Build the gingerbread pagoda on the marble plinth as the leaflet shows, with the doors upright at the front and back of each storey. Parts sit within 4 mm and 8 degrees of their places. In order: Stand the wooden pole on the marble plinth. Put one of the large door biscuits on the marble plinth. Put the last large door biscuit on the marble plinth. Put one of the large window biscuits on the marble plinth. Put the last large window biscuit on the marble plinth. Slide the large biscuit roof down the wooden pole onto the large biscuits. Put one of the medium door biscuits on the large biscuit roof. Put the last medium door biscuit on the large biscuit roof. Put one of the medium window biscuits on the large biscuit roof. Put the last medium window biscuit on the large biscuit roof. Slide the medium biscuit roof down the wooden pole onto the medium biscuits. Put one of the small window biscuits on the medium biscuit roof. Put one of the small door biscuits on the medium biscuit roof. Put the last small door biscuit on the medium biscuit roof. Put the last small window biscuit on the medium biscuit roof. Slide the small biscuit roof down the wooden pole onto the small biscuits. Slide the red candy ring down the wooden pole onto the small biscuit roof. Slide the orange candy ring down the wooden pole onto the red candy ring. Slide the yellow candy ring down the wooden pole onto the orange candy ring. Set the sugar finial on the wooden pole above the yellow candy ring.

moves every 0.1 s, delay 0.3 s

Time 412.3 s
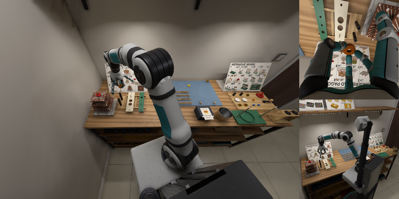C552 R437641394495600508428491569028t500478646i589471645m513518646r487517647l400467640e499548312

R450496490499489502500
R449505491499490501500m494490495r508491495l501500500
R454511492500491501500
R460513493501493501500l502501501
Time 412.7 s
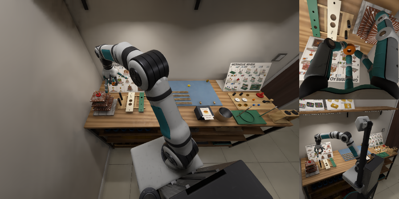C552 R421635392492599507420490559028t500478646i589471645m513518646r487517647l400467640e493552313

R468513494500495501500t500513493l505502503
R475512495500496501500
R486507497
Rt500510495m493492495r506490494l503501501
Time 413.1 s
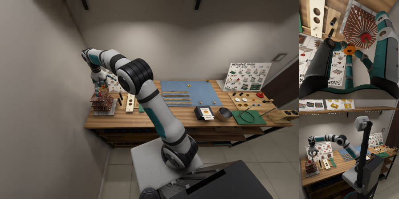C552 R403641389492600505414490550028t500478646i589471645m514518647r488518647l403468641e482561317

Rt500502500l502501501
Rt500489507i523493484m504507505r496505505l481494486
Rt500492506m502504505r498504505
Rt500497504i519494486r499502504
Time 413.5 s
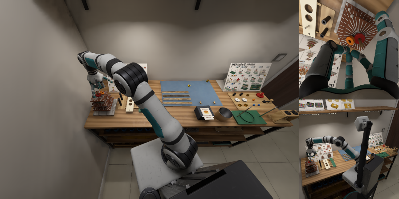C552 R399643388491599505413490548005t500491640i589471645m508509642r494508642l407470644e480563317

Rm498498501r502498501l493498494
Rt500504500m497496500r503496500
Rt500504500m497496500r503496500
Rt500496501m502503500r496505500
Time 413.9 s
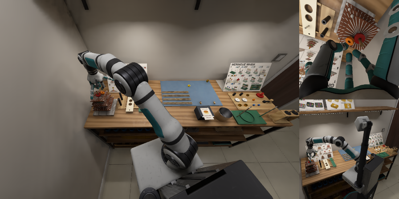C552 R399643388491599506413489548016t500484646i611464630m510513647r491512647l389464631e480563317

Rt500491500m505508500r493510500
Rt500488500m507510500r492512500
Rt500488500m508511500r492511500
Rt500490500m506508500r494508500
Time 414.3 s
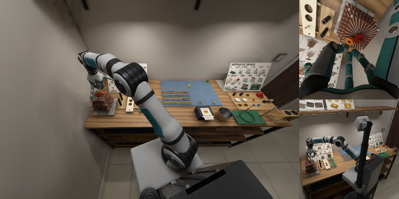C552 R399643388491599506413489548017t500483647i613464629m510513646r490513647l387464629e480563317

Rt500494500
Rm502503500r498503500
hold
hold
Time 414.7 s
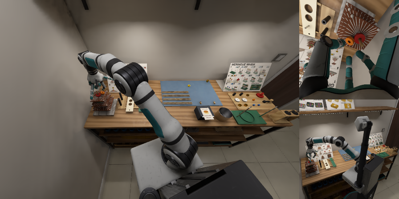C552 R399643388491599506413489548042t500470646i613464629m517523646r483523646l387464629e480563317

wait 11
R506490503497501503500t500501500r501499500
R511481507494502506500t500504499i498500502m498497499r502497499l502500502
R517471513491503508500t500501500i501500500m500499500r501499500l500499500
R519472515488504510500t500502499i499500500m499498499r501499499l501500500
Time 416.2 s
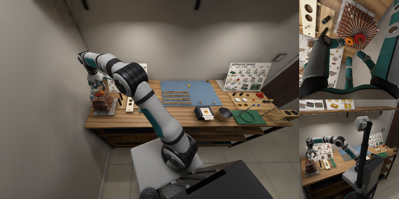C552 R400642388490599504413489549046t500469646i613464629m518525646r482525647l387464629e481563318

R513494512486503512500t500499501i500500499m500500501r500500501l500500499
R504523507484502514500i502499498l499500499
R496541504482501515500i502499498
R493543502482500516500i503499497
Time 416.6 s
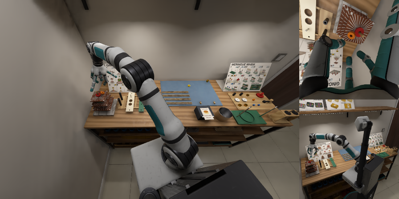C552 R405633394475596489418485555042t500471646i610464632m517523646r483523646l389463630e486563323

R493534500485499514500
R495523499489499510500
R498511499494500505500
R500504498498500502500
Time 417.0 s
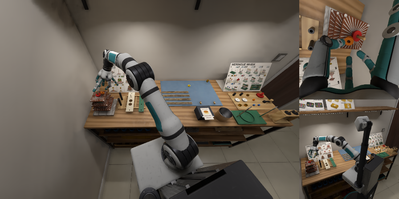C553 R402650394456584466421483559043t500470647i612463630m517524647r483524647l387463629e487574333

R501499498
hold
R501500499
R498505496
